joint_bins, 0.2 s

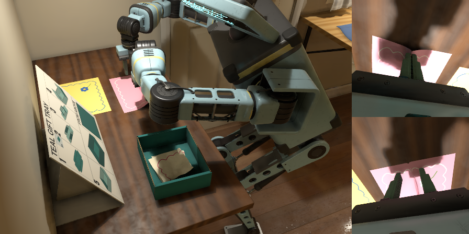R joints 129 48 -90 102 93 -92 -53, 537 -245 35, 0 0 -100, -96 -29 0, 40. L joints 130 6 -90 92 94 -90 13, 472 -47 36, 0 1 -100, 96 28 0, 2. Torso joints 262. Base. Camera 473 998 823, -8 -76 -65, -100 9 2

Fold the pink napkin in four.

127 129 128 129 127 129 128 74 128 128 128 128 128 128 128 5 128 128 128 128
